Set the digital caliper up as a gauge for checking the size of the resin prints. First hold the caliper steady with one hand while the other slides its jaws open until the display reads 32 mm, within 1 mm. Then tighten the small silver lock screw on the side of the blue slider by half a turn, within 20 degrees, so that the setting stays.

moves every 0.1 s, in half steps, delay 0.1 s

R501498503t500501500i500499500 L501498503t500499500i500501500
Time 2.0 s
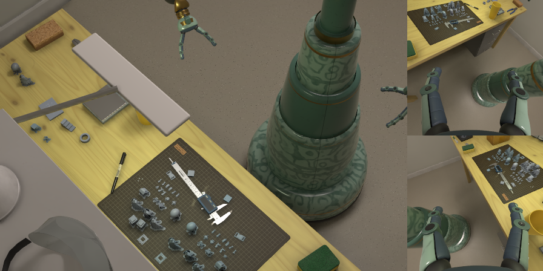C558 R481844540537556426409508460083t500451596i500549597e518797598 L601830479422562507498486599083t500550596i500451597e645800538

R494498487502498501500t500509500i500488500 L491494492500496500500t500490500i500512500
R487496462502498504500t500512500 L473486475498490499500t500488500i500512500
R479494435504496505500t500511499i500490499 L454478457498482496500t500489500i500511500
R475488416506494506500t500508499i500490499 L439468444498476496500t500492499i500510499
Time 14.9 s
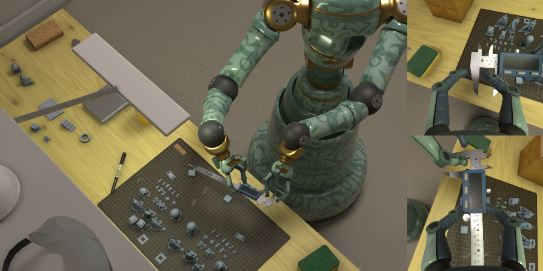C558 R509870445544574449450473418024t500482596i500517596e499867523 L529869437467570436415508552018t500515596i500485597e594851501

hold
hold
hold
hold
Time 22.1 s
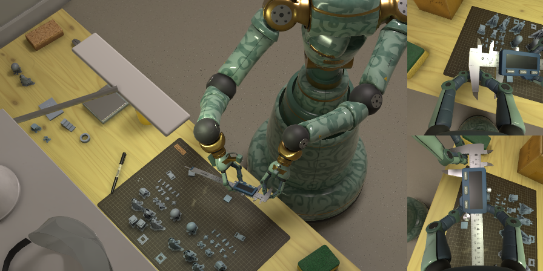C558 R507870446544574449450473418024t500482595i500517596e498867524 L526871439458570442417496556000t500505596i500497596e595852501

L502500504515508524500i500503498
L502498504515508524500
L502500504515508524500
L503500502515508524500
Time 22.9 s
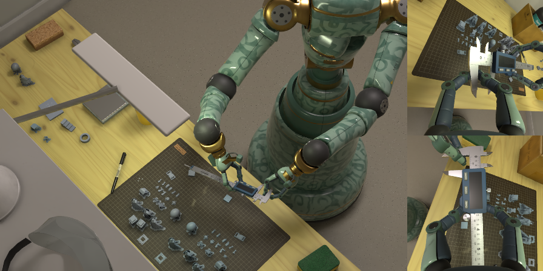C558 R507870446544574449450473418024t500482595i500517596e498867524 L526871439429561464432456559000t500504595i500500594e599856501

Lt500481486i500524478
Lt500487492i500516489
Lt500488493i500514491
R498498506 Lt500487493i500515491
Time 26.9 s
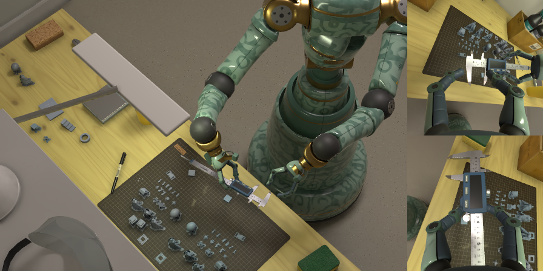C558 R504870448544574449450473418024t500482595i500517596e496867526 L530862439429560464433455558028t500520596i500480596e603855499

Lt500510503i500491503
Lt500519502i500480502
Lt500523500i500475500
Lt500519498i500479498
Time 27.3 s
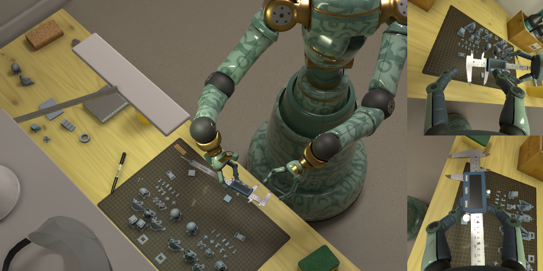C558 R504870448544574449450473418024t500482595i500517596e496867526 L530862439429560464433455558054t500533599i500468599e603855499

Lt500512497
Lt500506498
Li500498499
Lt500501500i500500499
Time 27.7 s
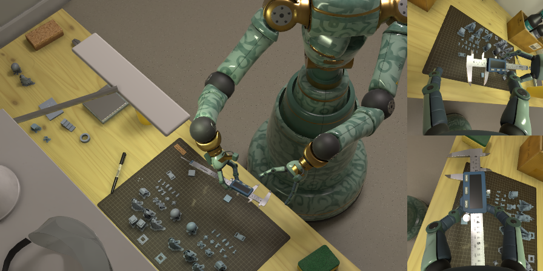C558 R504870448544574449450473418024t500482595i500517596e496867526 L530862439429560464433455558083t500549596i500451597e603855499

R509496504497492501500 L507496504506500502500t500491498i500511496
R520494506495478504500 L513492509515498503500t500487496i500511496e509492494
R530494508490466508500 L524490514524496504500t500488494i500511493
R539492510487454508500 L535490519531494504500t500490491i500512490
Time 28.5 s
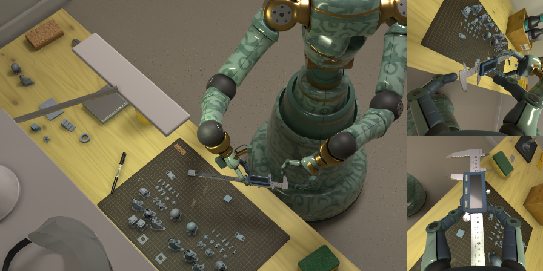C558 R516869451559572464496459409024t500482595i500517596e498866523 L541861445427566482432436536039t500526585i500475585e609856498

R545492511485446512500 L552504527537494503500t500487500i500512500
R545492511484446509500 L552508527538494504500t500491500i500505500
R545492511484448509500e506480477 L550510526537494506500t500495500i500505500
R548490511486448510500e503474478 L547512527535494505500t500505499i500504498
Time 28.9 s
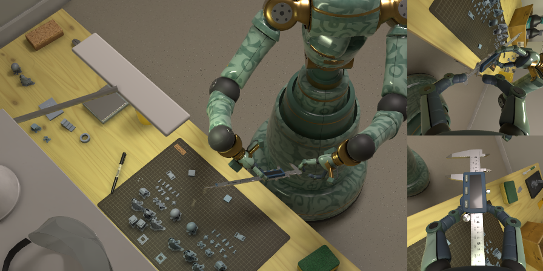C558 R525868453565574481533450420024t500482595i500517596e500864519 L551863450426567497433427515017t500513585i500485585e615860499

R547490512486446510500e501470477 L543514526535494505500t500500497i500513493
R547492512486446510500i500461473e501468474 L538516526535494505500t500498500i500502500
R545492511484448509500e506470473 L532516524535494505500t500494498i500507497
R547492510484448509500e512472472 L526516522538494504500t500489495i500511494
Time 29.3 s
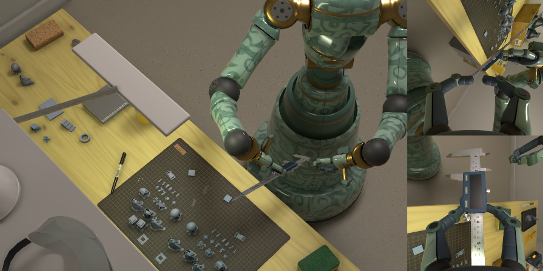C558 R535867455563578498564447445024t500482595i500517596e499858514 L560866455424564511436424492009t500513583i500493582e619865501

R541492511487454508500e511472473 L517516521538496504500t500500501i500496502
R532494510490464508500e507474478 L508518517535496505500
R520494506494478506500e506480487 L500514514531496504500
L495510511525496502500
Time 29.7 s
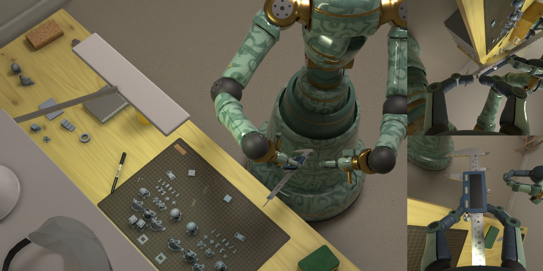C558 R543866457557581510580447472024t500482595i500518597e501853510 L562870459421556525439427469008t500511584i500492583e620868503

L494506508513496502500
L497502505504498501500
hold
hold
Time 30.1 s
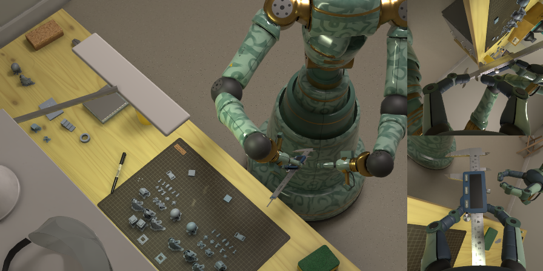C558 R543866457557582511581447474024t500482595i500518597e501852509 L561871460420553528440430461012t500512584i500489584e619868504

L502496501500500500500
L491486499504496501500
L479478498508492498500
L472476498509492497500
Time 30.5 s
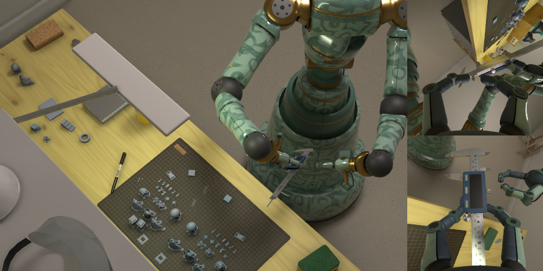C558 R543866457557582511581447474024t500482595i500518597e501852509 L559869460420553528441431459012t500512584i500489584e618868503

L468478498507496497500
L473488501504498498500
L479498503503498499500
L487502506
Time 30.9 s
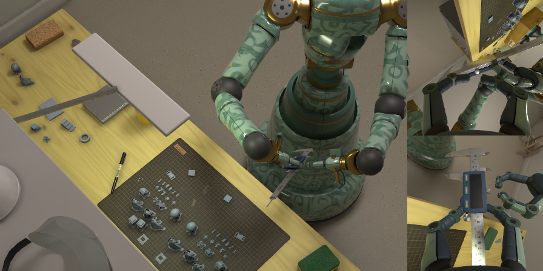C558 R543866457557582511581447474024t500482595i500518597e501852509 L553866459420553528440435454012t500512584i500489584e614864502

L491502506
L497502505
hold
hold
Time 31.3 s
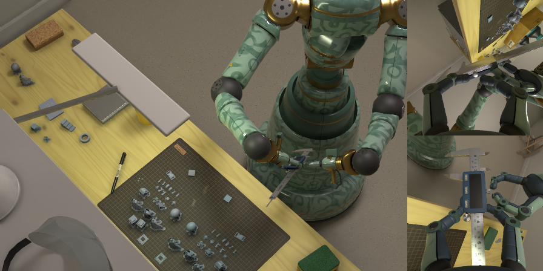C558 R543866457557582511581447474024t500482595i500517597e501852509 L551867460420553528441435453011t500511584i500489584e612864502

hold
L498500503
L497500505t500502501
L497500505
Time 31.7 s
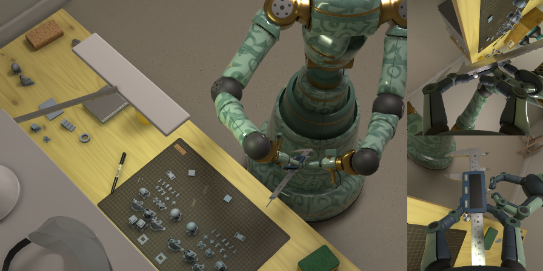C558 R543866457557582511581447474024t500482595i500517597e501852509 L551867460420553528441434453010t500510584i500489584e612865502

hold
Lt500503502
hold
hold
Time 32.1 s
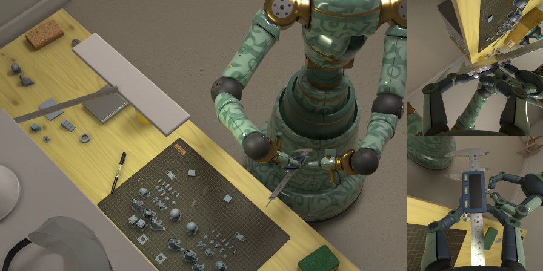C558 R543866457557582511581447474024t500482595i500517597e501852509 L551867460420553527441434453010t500510584i500489584e612865502

L498500503t500503502
L495500504
Lt500504502
hold
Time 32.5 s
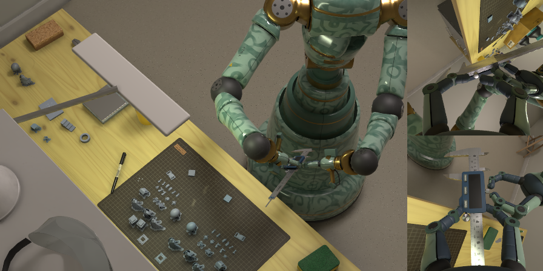C558 R543866457557582511581447473024t500481595i500516597e501852509 L550868460419553527441434453010t500510584i500489584e612865502

hold
L496498502
L495498504
L495498504t500505503
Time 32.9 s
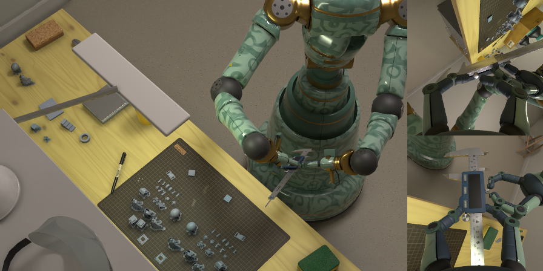C558 R542866457557582510581447473024t500481595i500516597e501852509 L550868460419553527441434453010t500510584i500489584e612865502

L495498504500502500500
hold
hold
L495498504t500496501i500505500
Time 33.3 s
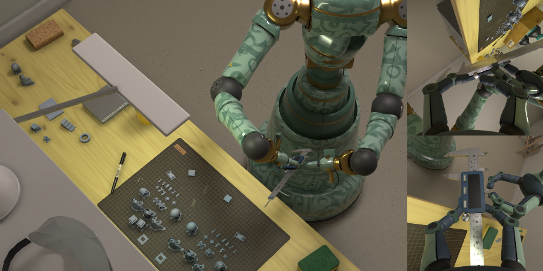C558 R542866457557582510581447473024t500480595i500515597e501852509 L550868460419552528441434453010t500511584i500489584e612865502

L492500504t500495500
L492500504t500495500
L495500504t500502501i500503500
Rt500531482i500464473 Lt500499498i500507496
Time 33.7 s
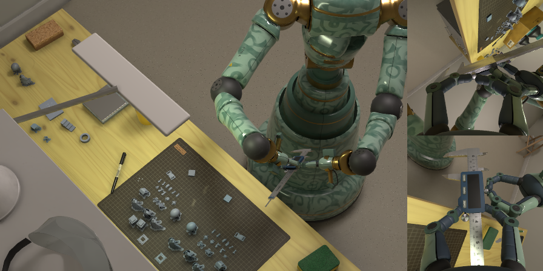C558 R542866457557582511581447473024t500480595i500515597e501852509 L549868460419552528441434453003t500505584i500491585e611865502

hold
Lt500498498i500507496
Lt500497499
Lt500496498i500508496
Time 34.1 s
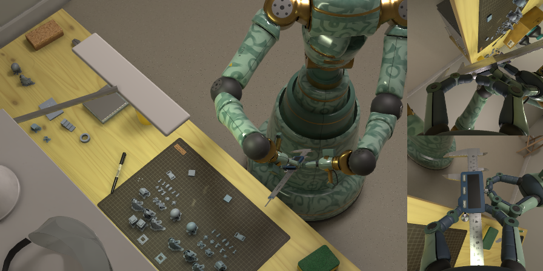C558 R542866457557582511581447473024t500480595i500515597e501852509 L549868460419552528441434453003t500506583i500492584e611865502

Li500509495
hold
Lt500495497i500511494
Lt500494496i500512493
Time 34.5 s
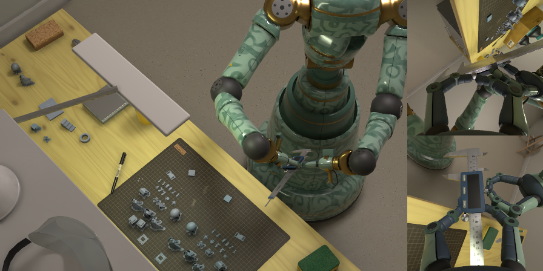C558 R542866457557582511581448473024t500480595i500515597e501852509 L549868460419552528441434453002t500506583i500492584e611865502

Li500513492
hold
Lt500493495i500515490
hold
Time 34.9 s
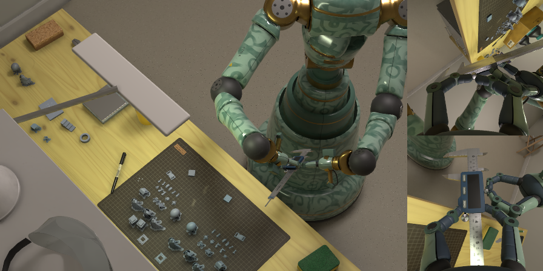C558 R542866457557582511581448473024t500480595i500515597e501852509 L549868460419552528441434453002t500505583i500492585e611865502

Lt500492494i500516489
Lt500491493i500517488
hold
Lt500490492i500518486
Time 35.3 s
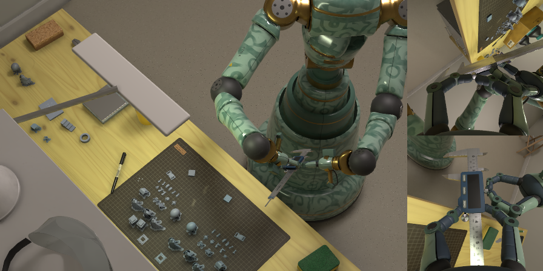C558 R542866457557582511581448473024t500480595i500515597e501852509 L549868460419552528441434453002t500505583i500492585e611865502

hold
Li500519484
L495500504t500489491i500520484
Lt500489490i500521482
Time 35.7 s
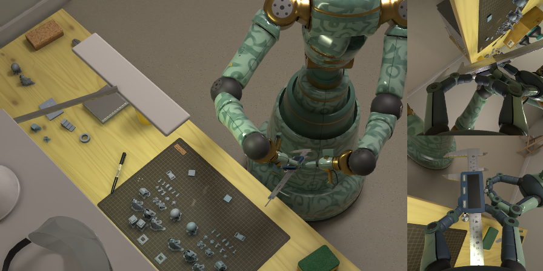C558 R542866457557582511581448473024t500480595i500515597e501852509 L549868460419552528441434453002t500505583i500492585e611865502

hold
L497500505t500488490i500522481
Lt500487489i500522480
hold
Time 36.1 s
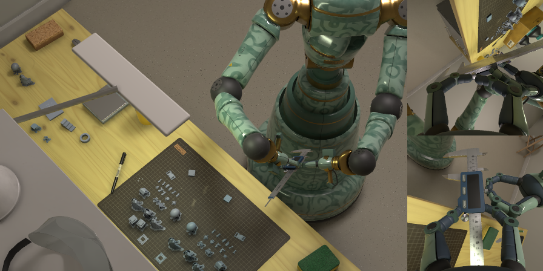C558 R542866457557582511581448473024t500480595i500515597e501852509 L549868460419552528441434453002t500505583i500492585e611865502

L497500505497504501500t500487488i500523478
L497500505478516507500
L497500505455530513500
L495498504436542520500
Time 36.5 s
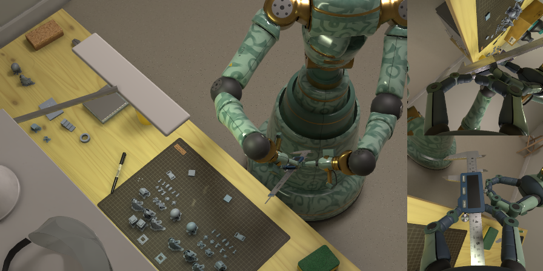C558 R542866457556582511581448474024t500480595i500515597e501852509 L549868460419552528441428465002t500505583i500491584e611865502

L498498503426548525500
L498500503422552527500
L497498505421554529500
L497498505421554529500
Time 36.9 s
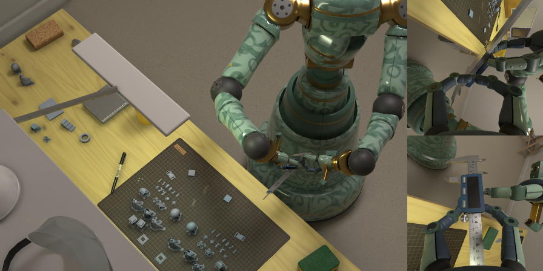C558 R542866457556582511581448474024t500479595i500515596e501852509 L549868460420553528453416527002t500505583i500491584e612864502

L497498505421552529500
L495498504419552527500
L495498504419554527500
L497498505418554529500
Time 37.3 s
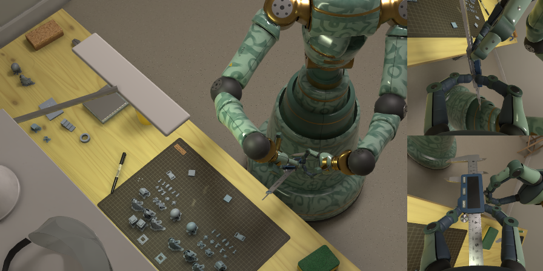C558 R542866457556582511581448474024t500479595i500514596e501852509 L549868460420553528489442581002t500505583i500492584e613864501

Rt500532483i500466475 L497498505419554530500
L495498504421552529500
L495496504424550526500
L497496505450532517500
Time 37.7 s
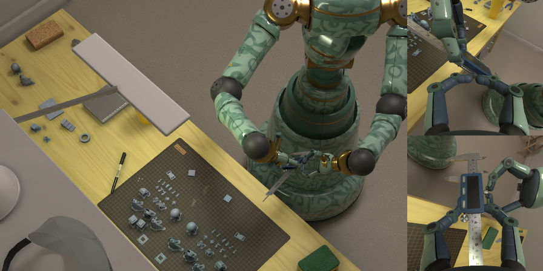C558 R542866457556582511581448474024t500479595i500514596e501852509 L549868460420553528531496595002t500506583i500492584e614863501

hold
L496498502496504502500
L496498502
Li500522480
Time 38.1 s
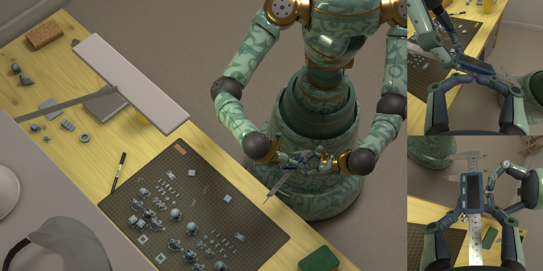C558 R542866457556582511581448474024t500479595i500514596e501852509 L549868460420553528540512591002t500506583i500493584e615863501

L497498505t500488491i500518486
L504496505t500496497i500507496
L509494504500498500500t500501500i500499500
L509494504507492497500t500503500i500497500
